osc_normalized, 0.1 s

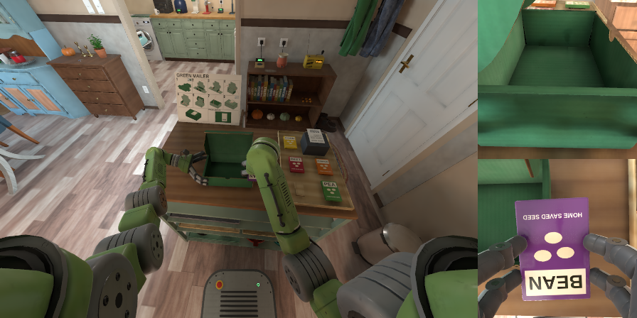R 503 -74 1028, 43 -4 -90, -6 -100 1, 50, tips 18 -35 146, 18 32 146, -18 37 146, -18 -42 147. L 580 144 942, -5 -95 -30, -100 6 0, 126, tips 19 81 138, 18 -86 137, -18 -81 140, -18 79 141. Base. Head 0 50. Camera 109 1 1579, 64 0 -77, 0 -100 0

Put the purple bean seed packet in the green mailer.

[0.025, 0.139, -0.007, 0.000, 0.000, 0.000, 0.45, 0.000, 0.000, 0.000, 0.000, 0.000, 0.000, 0.000, 0.000, 0.000, 0.000, 0.000, 0.000, 0.000, 0.000, 0.000, 0.000, 0.000, 0.000, -1.00, 0.000, 0.000, 0.000, 0.000, 0.000, 0.000, 0.000, 0.000, 0.000, 0.000, 0.000, 0.000, 0.000, 0.000, 0.000, 0.000, 0.000]
